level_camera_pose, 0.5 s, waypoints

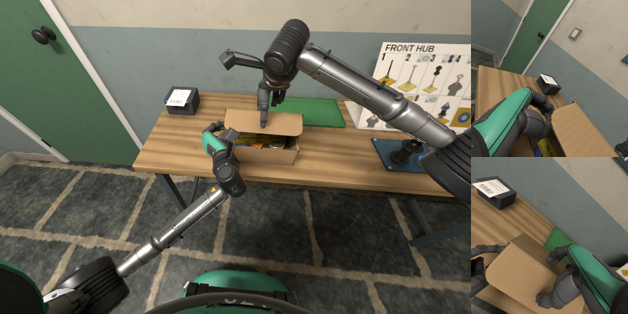R 75 326 407, -2 99 -10, 9 11 99, 66, tips 14 6 124, 24 87 125, 6 88 125, -10 40 66, -21 39 59. L -37 384 419, 36 26 89, 93 0 -37, 2, tips 15 -38 124, 24 -55 125, 7 -55 127, -10 -43 56, -22 -42 51. Base. Head 5 45. Camera 507, -1 79 62, 100 1 0
R519581352498599490509511599066t500500500i500500500m500500500r500500500l500500500 L491596355536526589593500463002t500500500i500500500m500500500r500500500l500500500 B500500500 E500500

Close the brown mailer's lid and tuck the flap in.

R519582352498600491511509599066t501501500i500501500m500499500 L485595346548529583586500449023t500509500i500489500m500489498r500502505l501502505
